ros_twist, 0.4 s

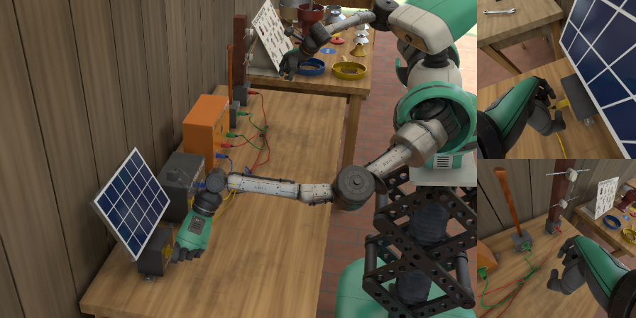R 516 -237 1025, 27 28 -92, 50 -86 -11, 15, tips 17 26 106, 17 68 108, 6 43 75, -10 40 67, -22 39 59. L 650 553 876, 39 -23 -89, 1 -97 25, 15, tips 17 -26 107, 17 -68 107, 6 -43 74, -10 -40 66, -21 -39 60. Base. Camera 262 1528 1807, 19 -82 -53, -97 -23 0

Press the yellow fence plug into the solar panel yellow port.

right_twist: {linear: {x: 0.000, y: 0.000, z: 0.000}, angular: {x: 0.00, y: 0.00, z: 0.00}}
right_gripper: {position: 0.015}
right_thumb: {thumb_x: 0.000, thumb_y: 0.000, thumb_z: 0.000}
right_index: {index_x: 0.000, index_y: 0.000, index_z: 0.000}
right_middle: {middle_x: 0.000, middle_y: 0.000, middle_z: 0.000}
right_ring: {ring_x: 0.000, ring_y: 0.000, ring_z: 0.000}
right_little: {little_x: 0.000, little_y: 0.000, little_z: 0.000}
left_twist: {linear: {x: 0.021, y: -0.009, z: -0.030}, angular: {x: 0.00, y: 0.00, z: 0.00}}
left_gripper: {position: 0.015}
left_thumb: {thumb_x: 0.000, thumb_y: 0.000, thumb_z: 0.000}
left_index: {index_x: 0.000, index_y: 0.000, index_z: 0.000}
left_middle: {middle_x: 0.000, middle_y: 0.000, middle_z: 0.000}
left_ring: {ring_x: 0.000, ring_y: 0.000, ring_z: 0.000}
left_little: {little_x: 0.000, little_y: 0.000, little_z: 0.000}
cmd_vel: {linear: {x: 0.000, y: 0.000}, angular: {z: 0.000}}
